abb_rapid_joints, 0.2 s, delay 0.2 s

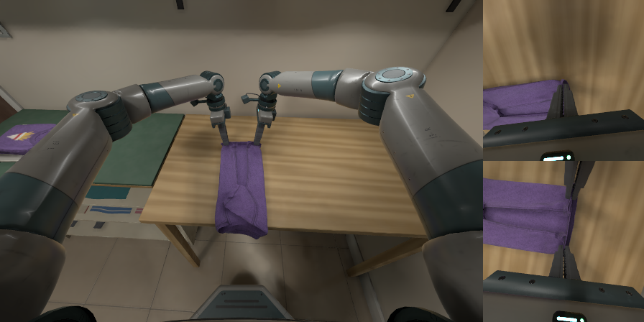R joints 93 14 -110 63 -69 71 -46, 730 -67 36, -7 14 -99, 100 0 -7, 3. L joints 86 16 -93 63 96 -81 -44, 729 70 36, -7 -13 -99, 100 0 -7, 3. Torso joints 649. Base. Head 0 48. Camera 136 0 572, 67 0 -75, 0 -100 0
T_ROB_R: MoveAbsJ [93.4,14.5,-110.0,62.9,-69.4,71.4,-45.9], vmax, fine, tool0;
T_ROB_R: g_MoveTo 3.5;
T_ROB_L: MoveAbsJ [85.5,16.3,-93.0,63.2,96.0,-81.1,-43.7], vmax, fine, tool0;
T_ROB_L: g_MoveTo 3.3;
Set_torso [649.4];
Set_base [0.0,0.0,0.0];
Set_head [0.1,48.0];

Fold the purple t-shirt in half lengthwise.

T_ROB_R: MoveAbsJ [97.0,17.0,-109.7,70.0,-69.9,71.5,-41.5], vmax, fine, tool0;
T_ROB_R: g_MoveTo 2.5;
T_ROB_L: MoveAbsJ [88.6,18.8,-93.2,70.1,97.0,-81.7,-39.4], vmax, fine, tool0;
T_ROB_L: g_MoveTo 2.6;
Set_torso [650.4];
Set_base [-0.1,0.3,0.0];
Set_head [0.2,47.9];
